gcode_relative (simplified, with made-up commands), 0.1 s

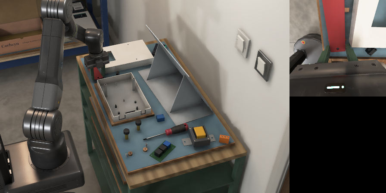R 379 432 42, 0 0 -100, 99 11 0, 44. Base. Camera 19 -1194 1370, 26 70 -66, 94 -34 1

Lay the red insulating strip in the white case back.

G91 G1 X0.7 Y-2.1 Z15.4 A0.0 B0.0 C0.0 S40.9
